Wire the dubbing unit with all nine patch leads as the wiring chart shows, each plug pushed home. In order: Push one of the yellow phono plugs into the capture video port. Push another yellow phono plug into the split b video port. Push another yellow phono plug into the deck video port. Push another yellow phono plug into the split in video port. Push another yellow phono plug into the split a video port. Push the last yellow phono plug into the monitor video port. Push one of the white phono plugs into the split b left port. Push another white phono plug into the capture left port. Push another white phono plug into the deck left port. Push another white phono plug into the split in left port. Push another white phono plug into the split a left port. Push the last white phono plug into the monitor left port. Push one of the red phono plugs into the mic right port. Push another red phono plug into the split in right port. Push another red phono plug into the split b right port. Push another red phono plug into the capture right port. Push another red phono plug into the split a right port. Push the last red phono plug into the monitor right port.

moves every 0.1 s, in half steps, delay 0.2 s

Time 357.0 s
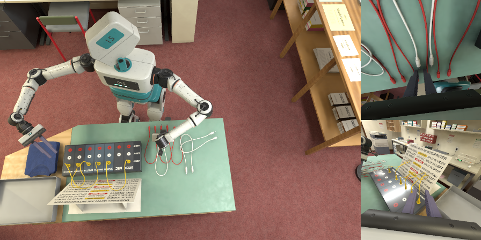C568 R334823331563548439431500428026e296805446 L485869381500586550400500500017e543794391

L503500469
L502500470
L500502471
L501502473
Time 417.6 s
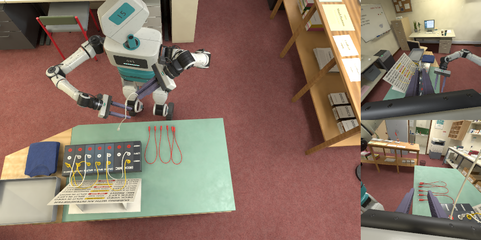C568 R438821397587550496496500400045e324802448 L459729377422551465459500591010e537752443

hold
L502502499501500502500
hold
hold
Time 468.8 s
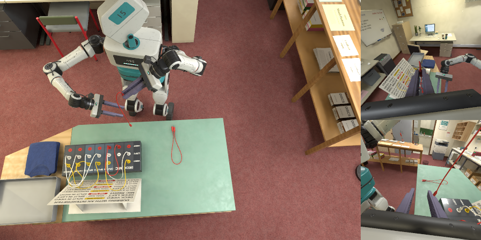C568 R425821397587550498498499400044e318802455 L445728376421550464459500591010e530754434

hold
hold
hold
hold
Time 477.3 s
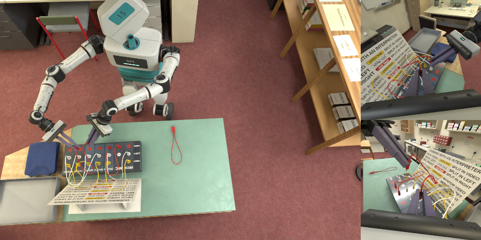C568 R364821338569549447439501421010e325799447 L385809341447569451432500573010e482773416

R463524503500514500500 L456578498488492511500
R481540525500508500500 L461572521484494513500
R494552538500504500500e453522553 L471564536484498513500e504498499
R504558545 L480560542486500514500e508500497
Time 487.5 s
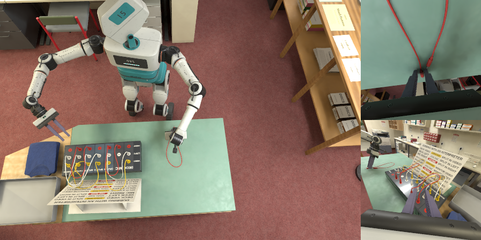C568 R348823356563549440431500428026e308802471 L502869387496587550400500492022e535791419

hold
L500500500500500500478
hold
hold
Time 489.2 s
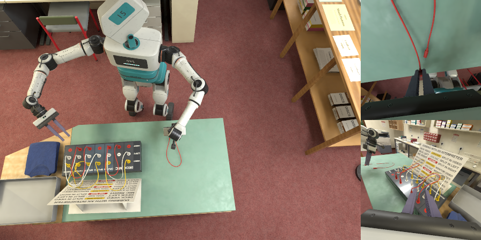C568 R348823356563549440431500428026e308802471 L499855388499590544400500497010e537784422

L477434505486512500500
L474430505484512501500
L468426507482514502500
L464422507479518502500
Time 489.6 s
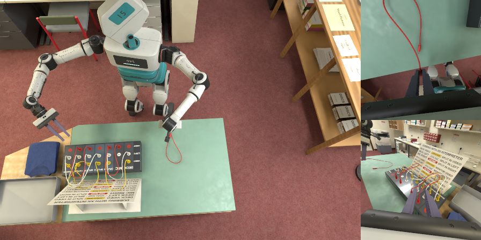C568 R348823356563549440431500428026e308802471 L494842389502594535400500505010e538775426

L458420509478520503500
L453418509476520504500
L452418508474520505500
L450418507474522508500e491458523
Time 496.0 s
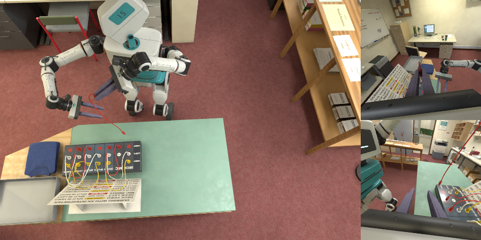C568 R395821395587550498498499400044e311802465 L415728374421550465459500591011e509748431

hold
hold
hold
hold
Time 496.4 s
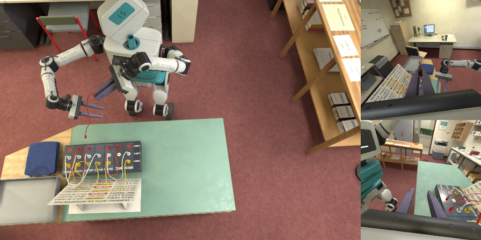C568 R395821395587550498498499400044e311802465 L415728374421550465459500591011e509748431

hold
hold
hold
hold
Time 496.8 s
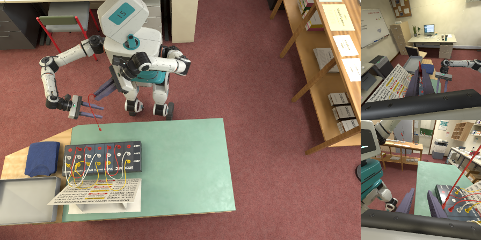C568 R395821395587550498498499400044e311802465 L415728374421550465459500591011e509748431

hold
hold
hold
hold
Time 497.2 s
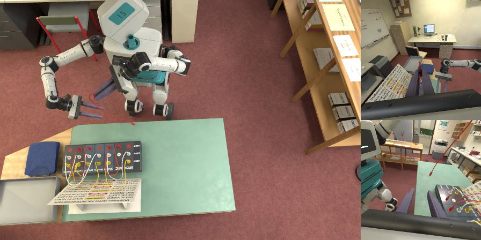C568 R395821395587550498498499400044e311802465 L415728374421550465459500591011e509748431

hold
hold
hold
hold
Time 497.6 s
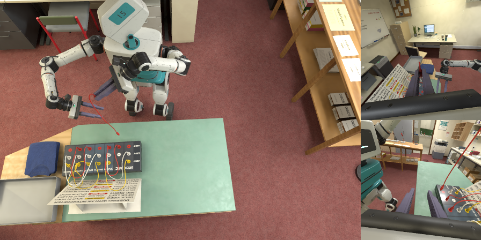C568 R395821395587550498498499400044e311802465 L415728374421550465459500591011e509748431

hold
hold
hold
hold
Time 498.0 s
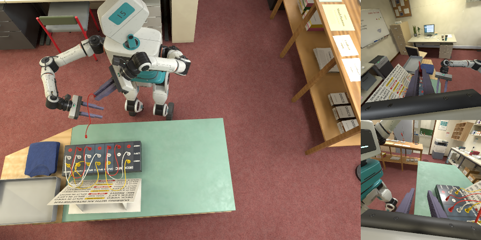C568 R395821395587550498498499400044e311802465 L415728374421550465459500591011e509748431

hold
hold
hold
hold
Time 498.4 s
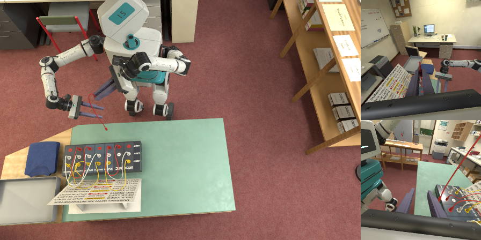C568 R395821395587550498498499400044e311802465 L415728374421550465459500591011e509748431

hold
hold
hold
hold
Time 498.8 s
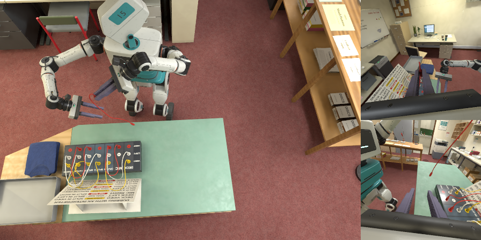C568 R395821395587550498498499400044e311802465 L415728374421550465459500591011e509748431

hold
hold
hold
hold
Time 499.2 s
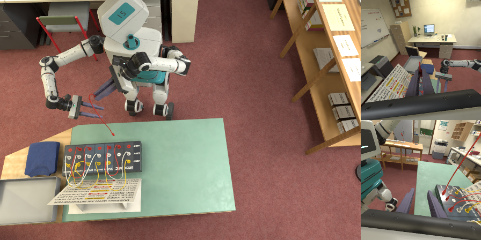C568 R395821395587550498498499400044e311802465 L415728374421550465459500591011e509748431

hold
hold
hold
hold
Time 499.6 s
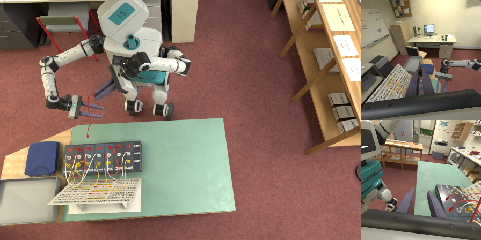C568 R395821395587550498498499400044e311802465 L415728374421550465459500591011e509748431

hold
hold
hold
hold
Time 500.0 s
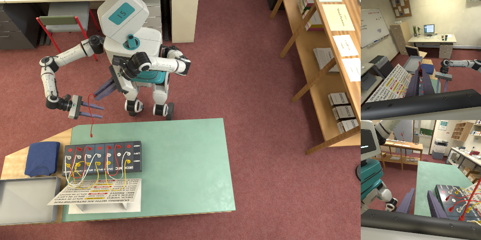C568 R395821395587550498498499400044e311802465 L415728374421550465459500591011e509748431

hold
hold
hold
hold
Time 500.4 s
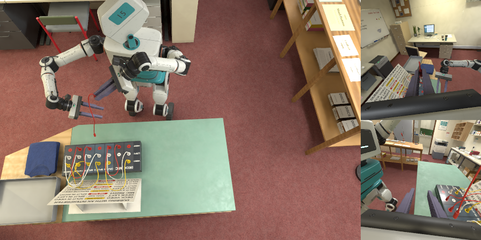C568 R395821395587550498498499400044e311802465 L415728374421550465459500591011e509748431

hold
hold
hold
hold
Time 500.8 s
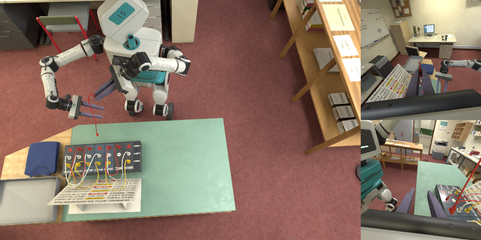C568 R395821395587550498498499400044e311802465 L415728374421550465459500591011e509748431

hold
hold
hold
hold
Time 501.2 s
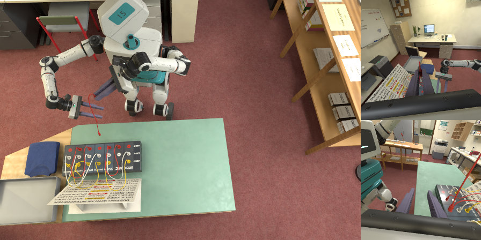C568 R395821395587550498498499400044e311802465 L415728374421550465459500591011e509748431

hold
hold
hold
hold
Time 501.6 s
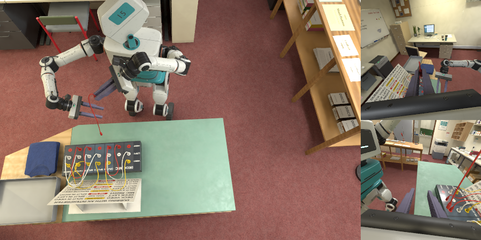C568 R395821395587550498498499400044e311802465 L415728374421550465459500591011e509748431

hold
hold
hold
hold
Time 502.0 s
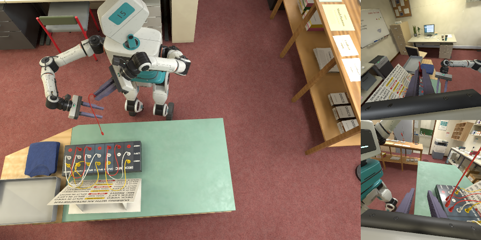C568 R395821395587550498498499400044e311802465 L415728374421550465459500591011e509748431

hold
hold
hold
hold
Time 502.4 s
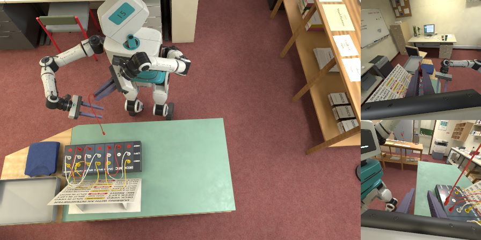C568 R395821395587550498498499400044e311802465 L415728374421550465459500591011e509748431

hold
hold
hold
hold
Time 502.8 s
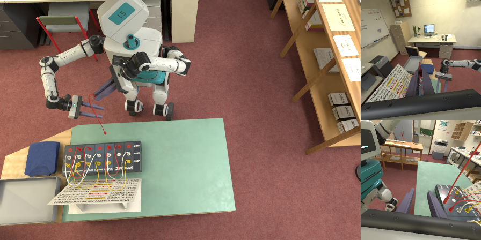C568 R395821395587550498498499400044e311802465 L415728374421550465459500591011e509748431

hold
hold
hold
hold
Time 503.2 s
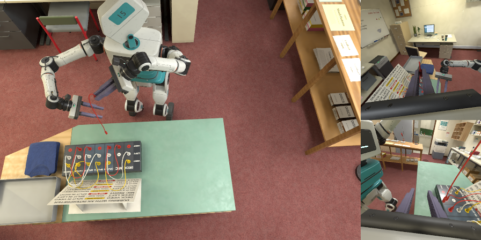C568 R395821395587550498498499400044e311802465 L415728374421550465459500591011e509748431

hold
hold
hold
hold
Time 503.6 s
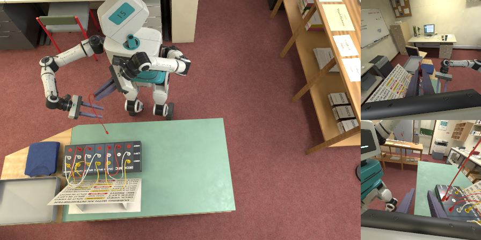C568 R395821395587550498498499400044e311802465 L415728374421550465459500591011e509748431

hold
hold
hold
hold
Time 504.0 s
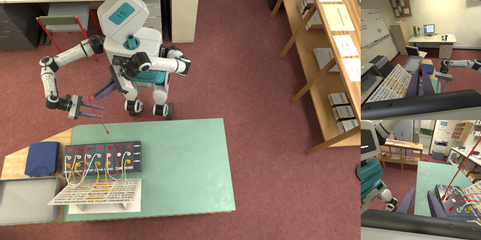C568 R395821395587550498498499400044e311802465 L415728374421550465459500591011e509748431

hold
hold
hold
hold
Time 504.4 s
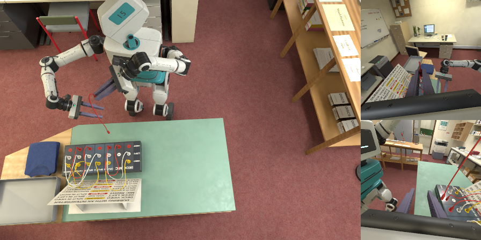C568 R395821395587550498498499400044e311802465 L415728374421550465459500591011e509748431

hold
hold
hold
hold
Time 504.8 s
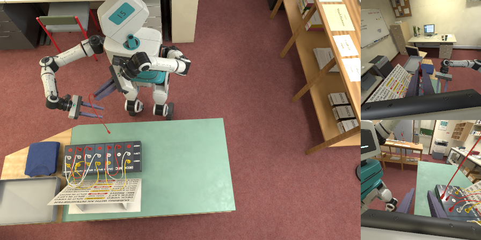C568 R395821395587550498498499400044e311802465 L415728374421550465459500591011e509748431

hold
hold
hold
hold
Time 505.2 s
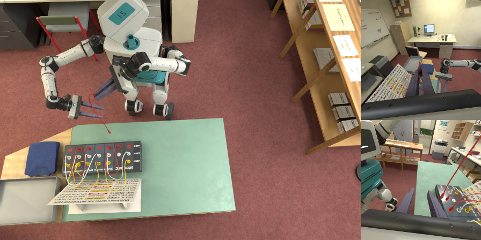C568 R395821395587550498498499400044e311802465 L415728374421550465459500591011e509748431

hold
hold
hold
hold
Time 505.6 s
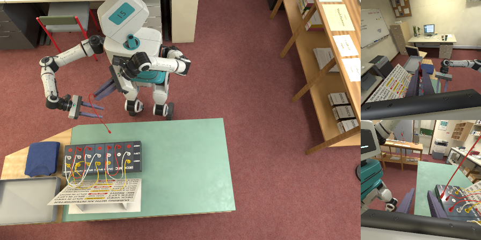C568 R395821395587550498498499400044e311802465 L415728374421550465459500591011e509748431

hold
R501502487
R501506468
R501514447
R502518427499500498500
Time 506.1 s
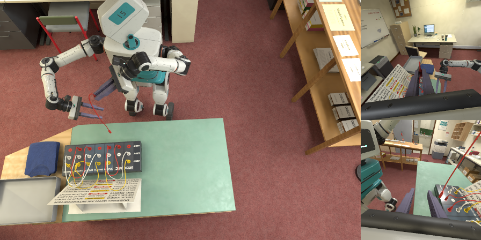C568 R395821392587550498498499400044e313802463 L415728374421550465459500591011e509748431

R504520418498500497500
R506522422
R511520440
R513516462
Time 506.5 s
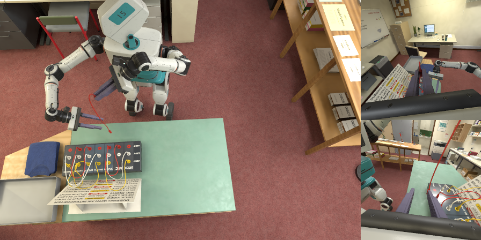C568 R395825375588548499499499400044e323804449 L415728374421550465459500591011e509748431

R512512482
R510506493499502498500
R506502498
hold
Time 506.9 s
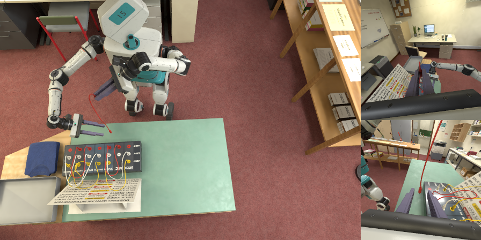C568 R398828370588547498499499400044e328805445 L415728374421550465459500591011e509748431

hold
hold
hold
R508504502500500500497
R518510502500500500490
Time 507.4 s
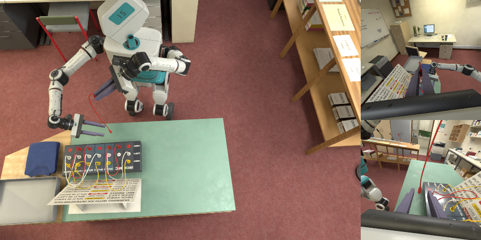C568 R399828370588547498498498400044e328805445 L415728374421550465459500591011e509748431

R530514502
R535516503501500497490
R530514502
R523510502
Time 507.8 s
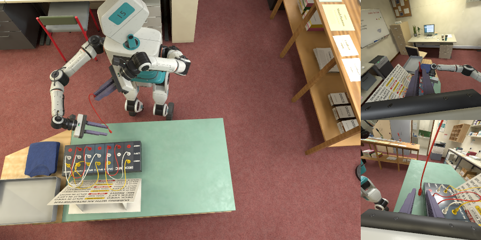C568 R404831370588547498498499400030e329807445 L415728374421550465459500591011e509748431

R513506501
hold
hold
R500500500500500500470
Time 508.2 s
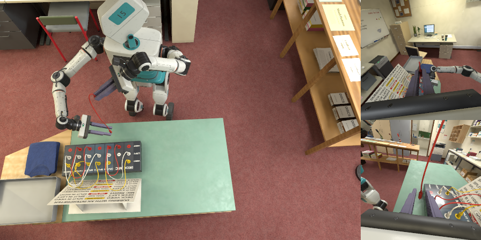C568 R407832370589546498498499400030e329808444 L415728374421550465459500591011e509748431

hold
hold
hold
hold
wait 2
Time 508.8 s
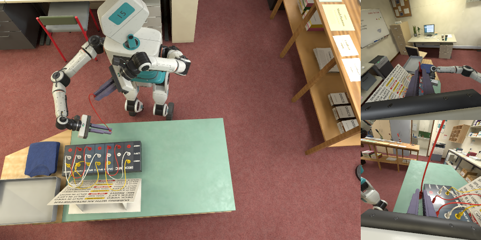C568 R407832370589546498498499400011e329808444 L415728374421550465459500591011e509748431

hold
R487496494500502500500 L490510492500498500500
R471492486500506500500 L479526483500494500500
R450484475500512500500 L463546469498490501500
R435478467501518502500 L450560461498486501500e492510488
R424476462501520502500 L444568455500484500500
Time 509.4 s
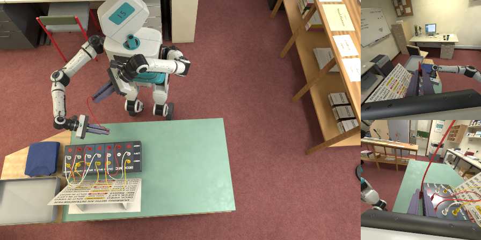C568 R401831367588546493493499400011e328807445 L411734370423550461455500589011e509750429

R421476461500520500500 L441572455500484500500
R420476459500522500500 L442576452500484500500
R421474461501522502500 L445578453498484501500
R425480463501522502500e497476502 L456582459498484501500
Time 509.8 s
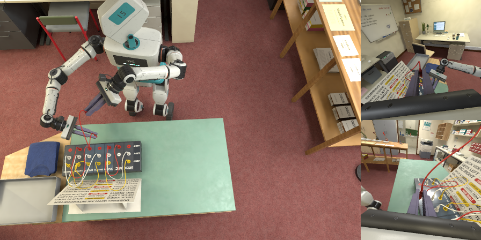C568 R381824358586547478476499403011e326804447 L396753358429550451443500582011e503753426

R431486464499522503500 L471588467500482500500
R435492467499522503500 L484594472500482500500
R440496470500522500500 L493602476500482500500
R442500471500522500500 L500604478500484500500
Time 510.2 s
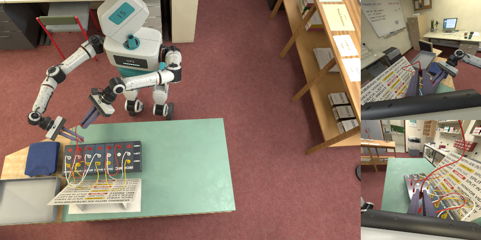C568 R368822351581548466462499408011e325800447 L390770352435550443434500575011e499756423

R442500471501522502500 L499604481500484500500e492504498
R441498469501522502500 L499606481500482500500
R441498469501522502500 L499604481500482500500
R442500471500522500500 L498606479501482502500
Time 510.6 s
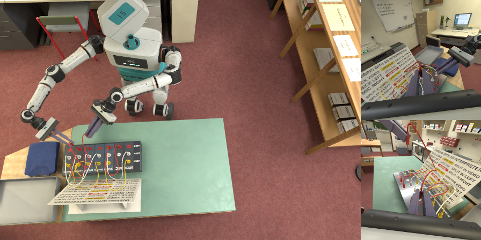C568 R353821344573549452445500416011e325799448 L390797347444550434424501565011e497758422

R443502473500522500500 L499606481501482502500
R453514483501520502500 L494602492500484500500
R468528499501514502500 L490598507500488500500e467540483
R486552519500508500500 L486594522e470540484
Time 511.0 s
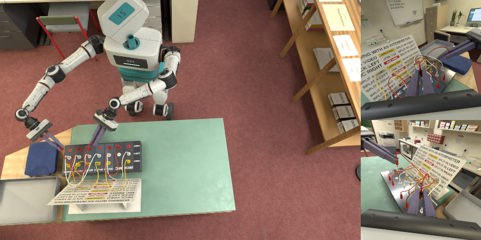C568 R343823339565549443434500425011e325798448 L389818344452550428417500556011e490765418

R500572533499504498500 L482588531500496500500e476542485
R507574532499502498500 L484580527e477542487
R507564522 L491568518
R506544508 L497546509
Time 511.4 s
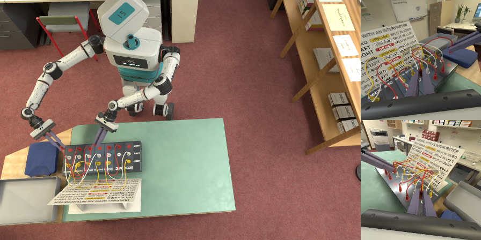C568 R341837345563549439430500428011e315807459 L386837349454550426415500553011e484775415

R501526502 L499526503
R500512500 L500510500
L500504500
hold
